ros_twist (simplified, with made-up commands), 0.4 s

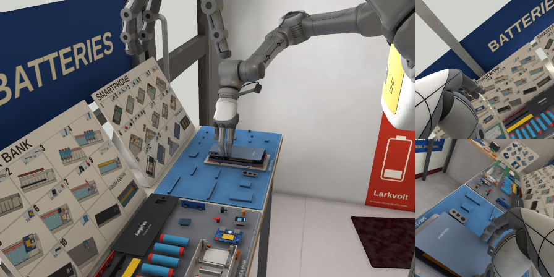R 541 -55 911, -2 1 -100, 0 100 1, 59, tips 13 14 134, 26 88 135, 7 91 136, -11 45 62. L 483 505 1346, 0 0 -100, -100 0 0, 104, tips 9 10 133, 25 -112 135, 6 -113 135, -11 -113 131. Base. Camera 299 1016 1464, 25 -87 -43, -96 -27 -1

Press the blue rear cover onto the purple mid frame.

right_twist: {linear: {x: -0.007, y: -0.008, z: -0.004}, angular: {x: 0.00, y: 0.00, z: 0.00}}
right_gripper: {position: 0.044}
right_thumb: {thumb_x: 0.000, thumb_y: 0.000, thumb_z: 0.000}
right_index: {index_x: 0.000, index_y: 0.000, index_z: 0.000}
right_middle: {middle_x: 0.000, middle_y: 0.000, middle_z: 0.000}
right_ring: {ring_x: 0.000, ring_y: 0.000, ring_z: 0.000}
left_twist: {linear: {x: 0.000, y: 0.001, z: -0.001}, angular: {x: 0.00, y: 0.00, z: 0.00}}
left_gripper: {position: 0.104}
left_thumb: {thumb_x: 0.000, thumb_y: 0.000, thumb_z: 0.000}
left_index: {index_x: 0.000, index_y: 0.000, index_z: 0.000}
left_middle: {middle_x: 0.000, middle_y: 0.000, middle_z: 0.000}
left_ring: {ring_x: 0.000, ring_y: 0.000, ring_z: 0.000}
cmd_vel: {linear: {x: 0.000, y: 0.000}, angular: {z: 0.000}}
